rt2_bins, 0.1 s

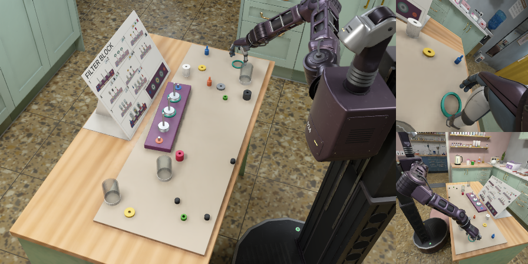R 169 -666 45, 0 0 -100, 54 -84 0, 61, tips 12 2 105, 20 76 106, 5 76 105, -8 34 55, -18 33 50. Base. Camera 562 749 1168, -11 -67 -74, -99 13 4

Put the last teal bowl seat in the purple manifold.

0 128 128 124 128 128 128 61 128 128 128 128 128 128 128 128 128 128 128 128 128 128 128 128 128 128
